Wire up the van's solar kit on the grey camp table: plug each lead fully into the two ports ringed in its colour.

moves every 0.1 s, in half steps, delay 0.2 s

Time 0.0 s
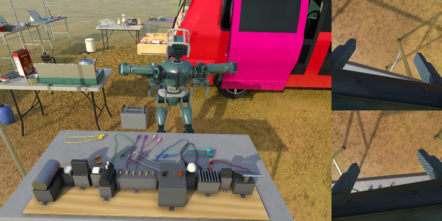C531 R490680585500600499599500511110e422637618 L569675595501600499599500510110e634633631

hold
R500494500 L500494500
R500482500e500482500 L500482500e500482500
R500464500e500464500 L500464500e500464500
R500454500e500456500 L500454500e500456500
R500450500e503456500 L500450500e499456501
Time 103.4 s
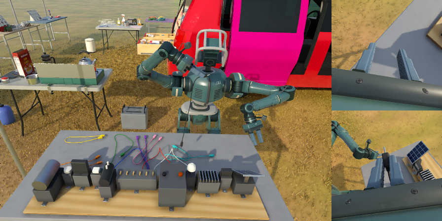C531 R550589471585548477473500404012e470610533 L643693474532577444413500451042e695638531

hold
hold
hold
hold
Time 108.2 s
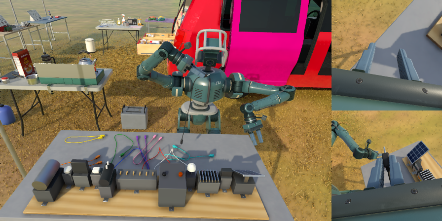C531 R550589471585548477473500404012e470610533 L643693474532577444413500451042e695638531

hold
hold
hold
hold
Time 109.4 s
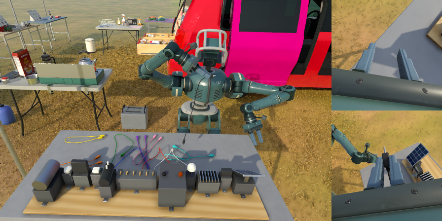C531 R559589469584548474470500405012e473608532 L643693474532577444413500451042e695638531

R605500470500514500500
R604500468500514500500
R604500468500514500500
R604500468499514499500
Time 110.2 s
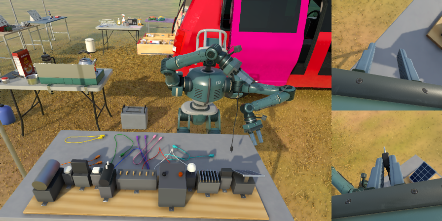C531 R604589456577548458452500412012e507596523 L643693474532577444413500451042e695638531

R582500474500510500500
R569500478499510499500
R555500483499508499500
R532500490
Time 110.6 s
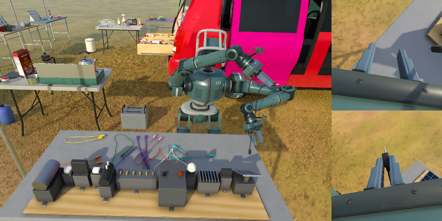C531 R624589450573549452445500417012e531597522 L643693474532577444413500451042e695638531

R510498496500502500500
L500500500
hold
hold
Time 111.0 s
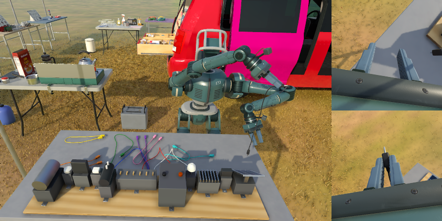C531 R630589448571548449442500419012e545600523 L643693474532577444413500451042e695638531

R492528500501502501500
R482558500504506504500e432484491
R467576505505508506500
R457584515504508507500
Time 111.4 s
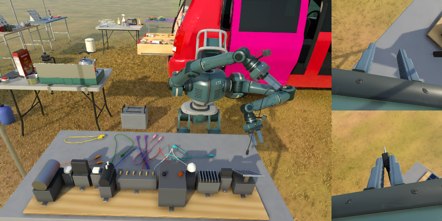C531 R629593448570549448441500419012e541599523 L643693474532577444413500451042e695638531

R445584526505508509500
R435578535508508509500
R430572542508508509500
R428568543507508507500
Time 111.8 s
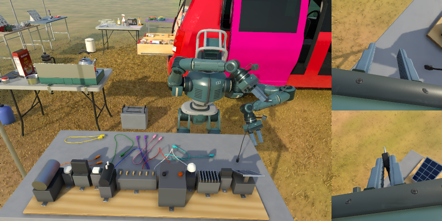C531 R618611452564554446436500423012e523594523 L643693474532577444413500451042e695638531

R424564544507508507500e438474542
R420560546508508509500
R417554545508508509500
R416550544508510509500 L497500500500500500540
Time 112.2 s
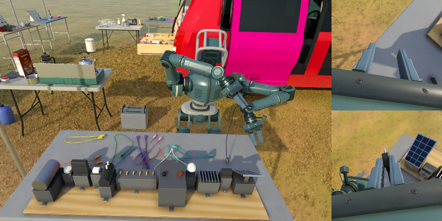C531 R601625461558560445431500428012e507588531 L643693474532577444413500451042e695638531

R416548544508510509500 L476502500500496500540e477490475
R416546544507508507500e425518525 L452504500500492500540
R411548542508508506500e410542508 L432504499500490500536
R414554540508510506500e416546509 L419506500500488500500
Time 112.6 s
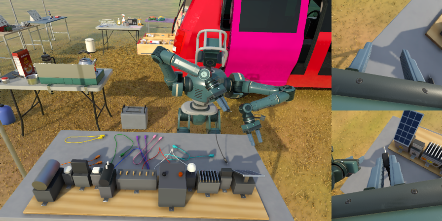C531 R582636471550566444426500433012e494585541 L639694474533577445414500449059e693637529

R424562539507510507500e429546508 L414508500500486500500
R432572535508508509500e438552503 L412508501501486499500
R446580527508508506500e455548495 L415506499500488500500
R459582521507508505500 L422506500500490500500e411498462
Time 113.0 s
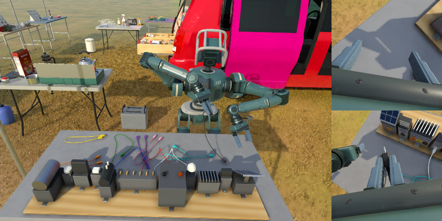C531 R564649480543571445422500438012e476595544 L622695474538577448419500441090e676636515

R471576516507508505500 L433506501500490500500e419482473
R480564513507506505500e492524485 L443506500500492500500e430478482
R490536507e494520487 L467502500e461486492
L489500499e487494498
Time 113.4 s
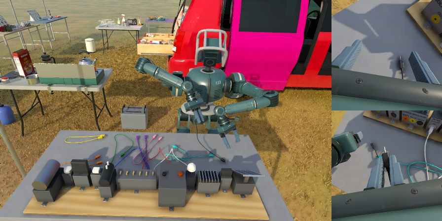C531 R556666485538576447418500442012e468602542 L605696474542576451424500434090e656635506

hold
hold
hold
R500500500
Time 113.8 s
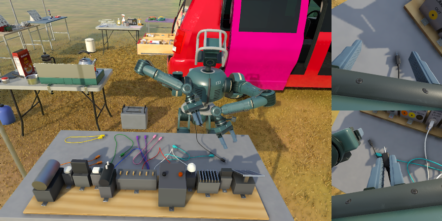C531 R555669485537577447418500443012e467605541 L602696474543577452425500434090e651633504

hold
L499502499500498500460
L489512491499498501460
L477524483499496501460
L470536479499496501460
L469546477498496504463
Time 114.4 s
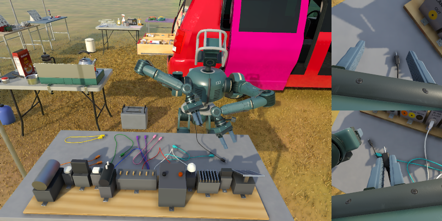C531 R555669485537577447418500443012e468605541 L601697473543576452426500433075e650634504

L473552482498494504500
L479552486497494503500
L486550491497496503500
L492546494
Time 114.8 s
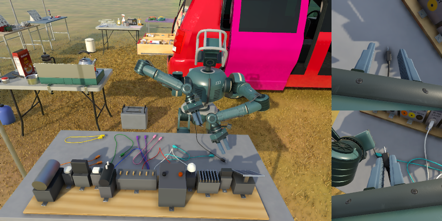C531 R555669485537577447418500443012e468605541 L595707469543577453428498430039e642641502

L494538497499498501500
L497532500
L500524500
L500516500
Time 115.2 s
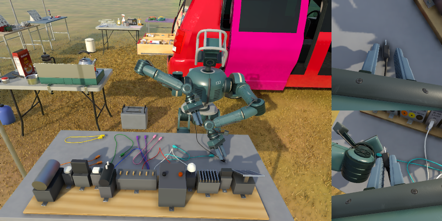C531 R555669485537577447418500443012e468605541 L593717467544577453430496428029e638648501

L500508500
hold
hold
L499502499
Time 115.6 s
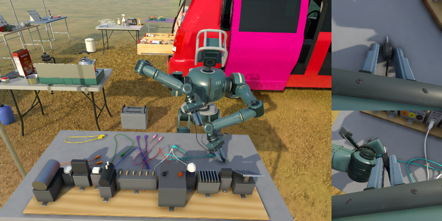C531 R555669485537577447418500443012e468605541 L593721467544577453430495428029e638650501

L499504499500500500471
hold
hold
hold
hold
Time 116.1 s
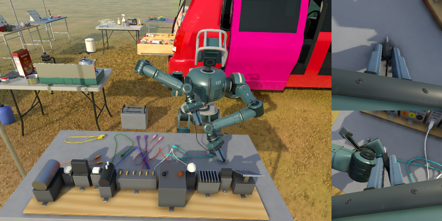C531 R555669485537577447418500443012e468605541 L593721467544576453431496428015e637650501

hold
R499500496500502500500 L500500497
R493498480500506500500 L503478492
R486498464500512500500 L508450488
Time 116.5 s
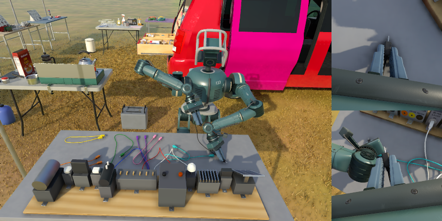C531 R555669485537577447418500443012e468605541 L593721467544576453431496428012e637650501

R481502452500516500500 L506426489500508500500e521450502
R479508444497520500500e507512478 L503412492500516500500e525438507
R479520438497522500500e507526466 L497402494500522497500
R481530437497522500500 L492400497500528497500
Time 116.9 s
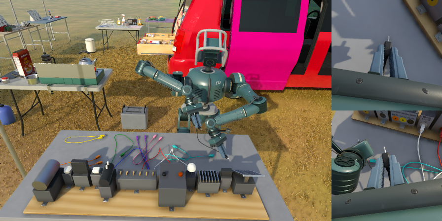C531 R552669476532576444413500451012e469605539 L594709465541577451427495431012e640644502

R486540440497522500500 L489400497500530497500
R493548444497524500500 L485402495500530497500
R498554450499524499500 L474406489499530499500
R501558453499522499500 L466420480499530499500
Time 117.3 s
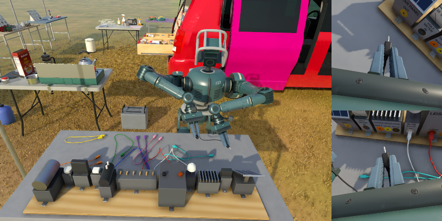C531 R549677463522575438406500467012e472610531 L592687464532576443414497448012e647630504

R502558455499520501500e540524455 L462478461499530499500
R505558458499522501500e542526457 L466540447499530499500
R505558461497522500500e542532460 L479578444499530499500
R505556466497520500500e540534464 L490590450499530499500
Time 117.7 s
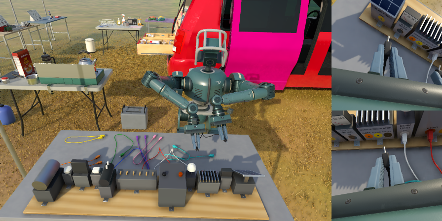C531 R549688454513575435402500481012e480616521 L585675460521575438406498466012e648624506

R504550469500518500500 L496590457499528499500
R504544472500514500500 L498584462499526499500e507542493
R503540476500510500500e517540480 L499574466500522500500
R501536480499506501500e505546485 L501562472499516501500
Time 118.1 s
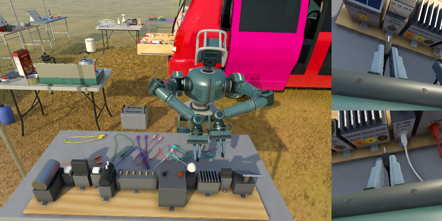C531 R550702445502575433400500498012e489623512 L582694447506575434400500490012e649634504

R499532484 L501552477499508501500
R499526487 L500540482
R499514493 L501522489
L500508497
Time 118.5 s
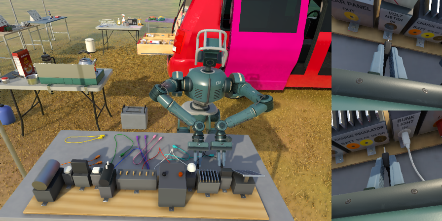C531 R551709441499574433400499501012e492632509 L582707441499574433400500500012e649641503

hold
hold
R501502499 L500502500
R506510495 L499508496501502499500
R510516491500500497500 L498516491
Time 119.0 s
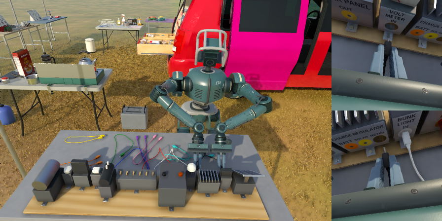C531 R551710440499574433400499501012e493633508 L582709440499574433400499500012e649643503

R509514486 L499516487
R504508483 L499508484499500499500
R504502486 L499502484
R502500487 L499500487
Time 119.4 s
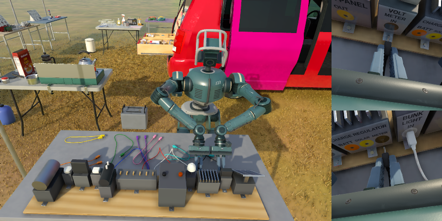C531 R552713438500574433400501501012e494635507 L582712438499575434400500501012e647645502

R501500489 L501500489
R499500487 L499500487
R499500487 L499500487
R499500487 L499500487
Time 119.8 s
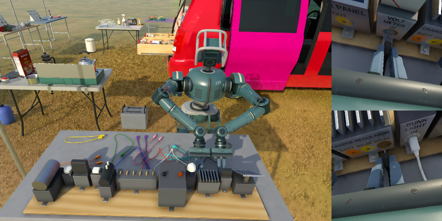C531 R553713435500574433400501501012e496636506 L582712435500574433400501501012e646646502

R499500484 L499500484
R500498479 L501500480
R500496476 L503502476
R500496476 L501502475
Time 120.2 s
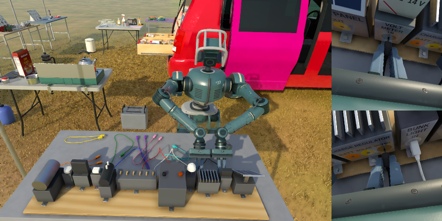C531 R553714433500575434400501501012e497637506 L581712433500575434400501501012e645646502

R499496472 L501502472
R499496469 L503500468
R499496466 L503500465
R500498467 L502500463
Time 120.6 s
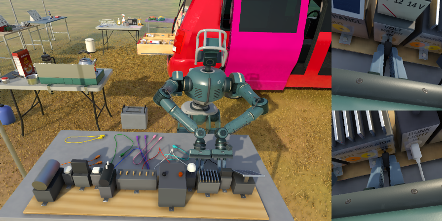C531 R553714432499576435400500502012e498638506 L581712432500575434400501501012e644647502

R500498467
R499498463
hold
hold
L502502463496500501500
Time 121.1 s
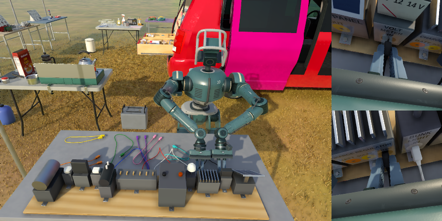C531 R553713431499576435400500501012e499638505 L581712432500575434400501501012e643647502

L502502463487500501500
L502504463477500502500
L501506462470500503500
L502504463470502503500
L502502463480502502500
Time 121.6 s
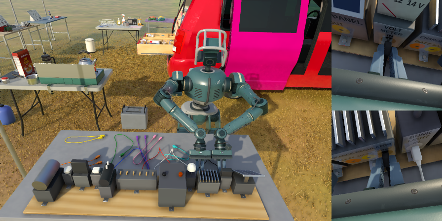C531 R553713431499576435400500501012e499638505 L581712431501571430400501500012e644648502

L502500460
L502500458493500501500
L502500458496500501500
L502500458496500501500
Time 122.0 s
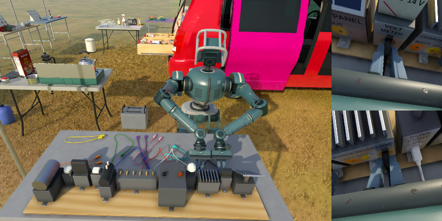C531 R553713431499576435400500501012e499638505 L581712431500564423400501501012e644650502

hold
hold
R500498482 L501502480
R500500497 L503502497
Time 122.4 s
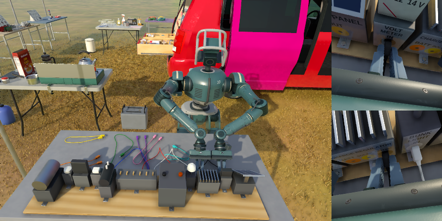C531 R553713431499576435400500501012e499638505 L581712430500566425400501501012e644650502

R500500500 L503502500
hold
L501502499
hold
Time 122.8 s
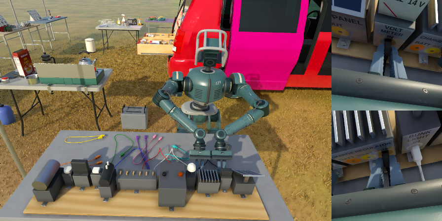C531 R553714431500575433400501501012e497638506 L581712430499565424400500502012e646649502

R501498499499500501510 L501502499496498498510
R501498499500500500508 L503502500496498498507
hold
L500500500
R498498504
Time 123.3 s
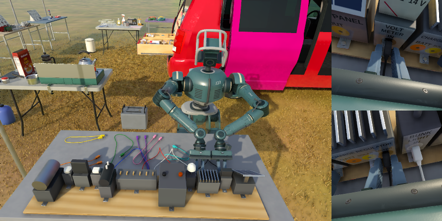C531 R553713431500575433400501501020e497638506 L582713430500564423400501501019e645650502

R498480518 L500494503
R496458531499498501500 L501486507
R478456536500486500500e452464524 L501480510
R463470536500472500500e429468537 L501482513
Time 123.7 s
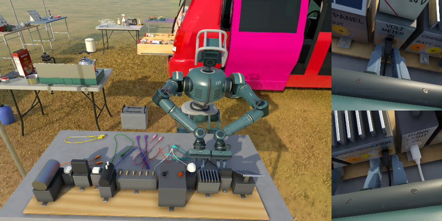C531 R553712432500575433400501501020e496637506 L582712431500563423400501501019e645650502

R457480536500464500500e426476543 L499482514
R461486535503462500527e425490546 L502480514500500500523
R462488532503462500500e428500549 L505480517
R460490531500462500500e428514552 L506482522503500500500
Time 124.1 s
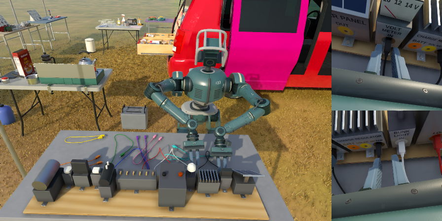C531 R546704440512574434401500483020e482630514 L582708434500563422400501501019e647647502

R459494529501462501500e434520552 L506482524
R459496529503460500500e444516551 L509480525503500500500
R459496529503460500500e448520553 L511482527506500500500
R458494525501460501500e454524550 L510482529506500500500
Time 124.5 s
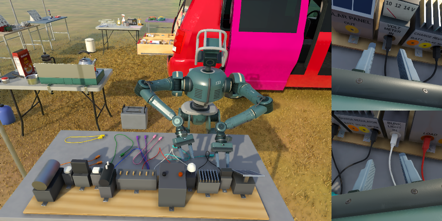C531 R537702447529575441410500456047e467632525 L583704438500564423400501501042e650644503

R458496525500460500500 L511484527504500499500
R458498525500460500500 L511486527504498499500e512480505
R458498525500460500500 L514486528506498500500
R458498525500460500500 L516488529506500500500
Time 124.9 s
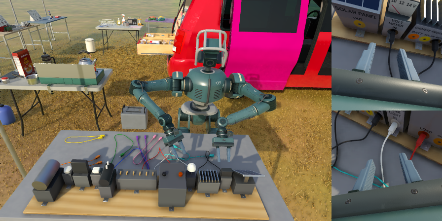C531 R527701453545575452427500432047e457637536 L585700444500567425400501501042e655641504

R456500523500460500500 L517488528506500500500
R456498520500458500500 L518488526
R455498519500460500500 L518490526504500499500
R454500517499460501500 L520490525506500500500
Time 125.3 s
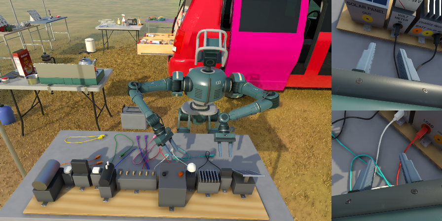C531 R517700458556576467449500414047e452643542 L589697451500570428400500500042e659637506

R455500516499460501500 L522490521506500500500
R457500515500462500500 L523490520504500499500
R454504512500462500500 L525492515504498499500
R451504512499462501500 L524494511
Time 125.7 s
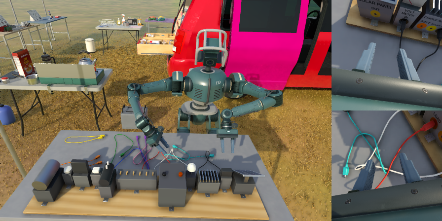C531 R507700461563576485477500403047e452645542 L593695456500572430400500500042e664635508

R454506512499462501500 L525500504503500500500e522492512
R454508509500462500500 L525504501506500500500
R459518505500460500500 L517512498
R467524503499464501500 L510518496503500500500
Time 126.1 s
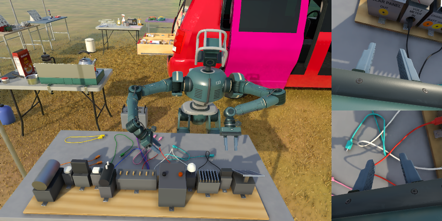C531 R496701464565576503506499400047e455647537 L599694459501574432400501500042e669634511

R483518502500478503500 L504514499
hold
hold
hold
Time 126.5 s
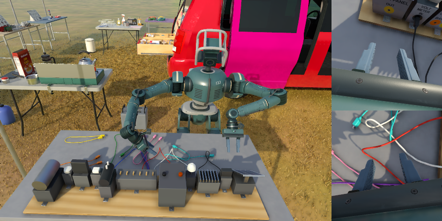C531 R489705465562577518529499404047e461650529 L601696458501575434400500500042e671635512

hold
B500498500
B501494500
B501490500
L499500499 B501487500
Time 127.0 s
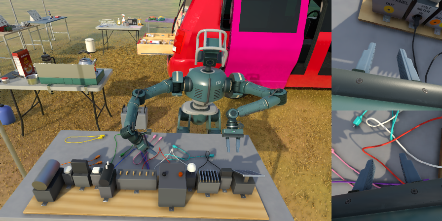C531 R489705465561577519530500405047e461649529 L601697459500575434400500500042e671635512

B501483500
B502479500
B503476500
B503473500
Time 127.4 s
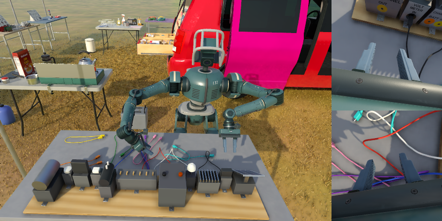C531 R484705465561577519530500405047e455649528 L595696458500575434400500500042e665635512

B503471500
B503469500
B503466500
B503464500
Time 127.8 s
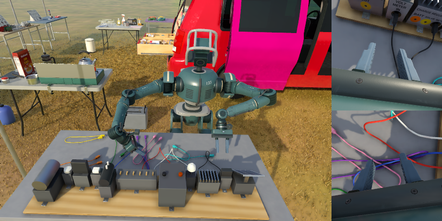C531 R472705463561577519530500405047e443649527 L584696457500575434400500500042e654635510

B503464500
B504463499
R500500500 B504462499
B504462500
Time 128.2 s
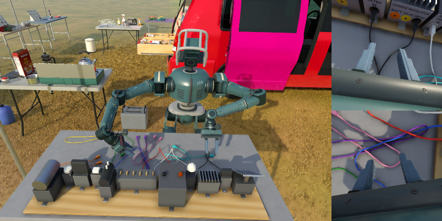C531 R456705462561577519530500405047e428649526 L568696456500575434400500500042e638635509

B503463500
B503464500
B504465500
B504467500
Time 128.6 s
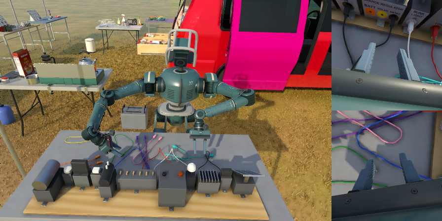C531 R441705461561577519530500405047e411649525 L553696454500575434400501500042e621635507

B503469500
B502471500
B502473500
B502476500
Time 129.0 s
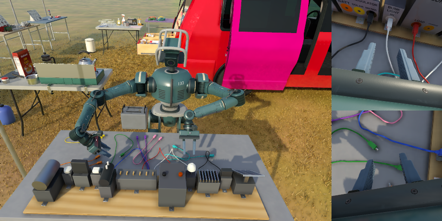C531 R424705459561577519530500405047e396649523 L536697452500575434400500500042e606635506

B502480500
B502484500
B502487500
B501491500
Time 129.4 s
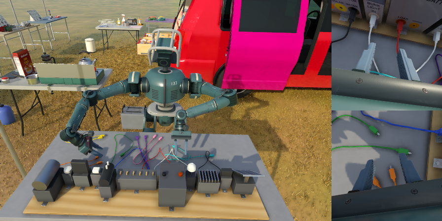C531 R413705458561577519530500405047e385649522 L525696452500575434400501500042e596635505

B500495500
hold
hold
hold
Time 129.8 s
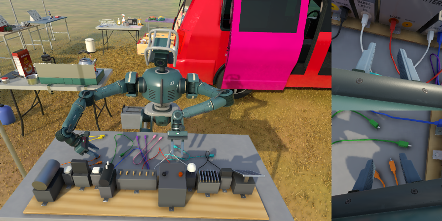C531 R409705458561577519530500405047e381649522 L521696451500575434400501500042e591635505

hold
R499522496500498500481
R497544494499498499500
R497554494499498499500
